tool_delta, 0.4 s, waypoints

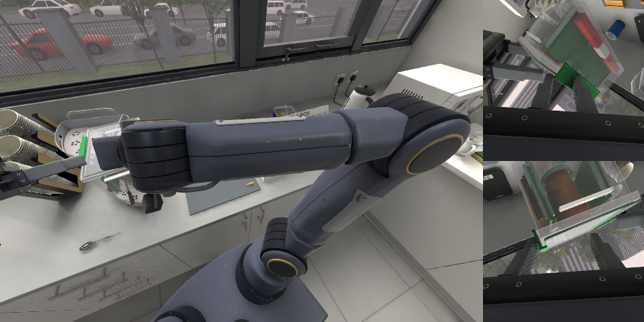R -241 237 255, -68 46 58, -73 -33 -60, 74. L -330 244 211, 61 27 74, -74 54 41, 28. Base. Head -35 49. Camera 696, 0 75 66, 100 0 0

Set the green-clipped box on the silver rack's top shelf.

R485573523484504494496 L479513446492493497491 B500500500
